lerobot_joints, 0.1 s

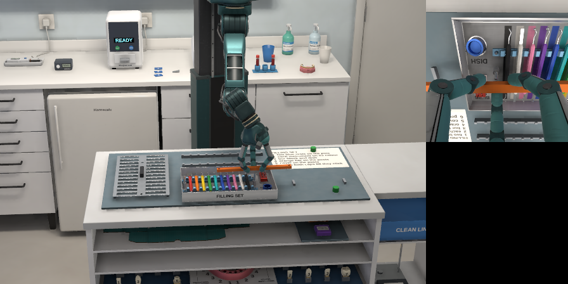R joints 17 45 74 36 -98 127, 616 -102 87, 0 0 -100, -67 -74 0, 30, tips 0 -28 152, 24 14 152, -12 7 153. Torso joints 669. Base. Camera 2624 -856 1139, -87 26 -41, 29 96 0
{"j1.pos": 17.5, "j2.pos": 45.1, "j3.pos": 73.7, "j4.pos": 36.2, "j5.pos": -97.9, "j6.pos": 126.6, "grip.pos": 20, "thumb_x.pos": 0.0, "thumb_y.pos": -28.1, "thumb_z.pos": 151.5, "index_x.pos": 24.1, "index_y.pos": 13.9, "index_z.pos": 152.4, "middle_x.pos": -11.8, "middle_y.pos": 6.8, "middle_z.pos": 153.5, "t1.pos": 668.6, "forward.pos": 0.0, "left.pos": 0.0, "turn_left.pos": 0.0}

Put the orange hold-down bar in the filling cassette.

{"j1.pos": 23.8, "j2.pos": 47.2, "j3.pos": 69.6, "j4.pos": 38.1, "j5.pos": -99.6, "j6.pos": 120.8, "grip.pos": 10, "thumb_x.pos": 0.0, "thumb_y.pos": -25.9, "thumb_z.pos": 150.7, "index_x.pos": 19.5, "index_y.pos": 11.1, "index_z.pos": 150.9, "middle_x.pos": 4.9, "middle_y.pos": -3.0, "middle_z.pos": 143.6, "t1.pos": 668.7, "forward.pos": -0.1, "left.pos": 0.0, "turn_left.pos": 0.0}
